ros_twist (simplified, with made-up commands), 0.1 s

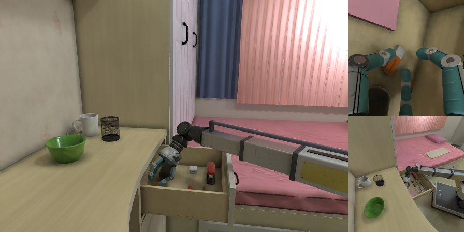R 780 331 632, -4 71 -71, 77 47 43, 41, tips 0 -28 146, 25 14 147, -25 14 147. Camera -18 810 1147, 78 -57 -25, -58 -81 0

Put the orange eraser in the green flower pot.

twist: {linear: {x: 0.009, y: 0.002, z: -0.002}, angular: {x: 0.00, y: 0.00, z: 0.00}}
gripper: {position: 0.040}
thumb: {thumb_x: 0.000, thumb_y: 0.000, thumb_z: 0.000}
index: {index_x: 0.000, index_y: 0.000, index_z: 0.000}
middle: {middle_x: 0.000, middle_y: 0.000, middle_z: 0.000}
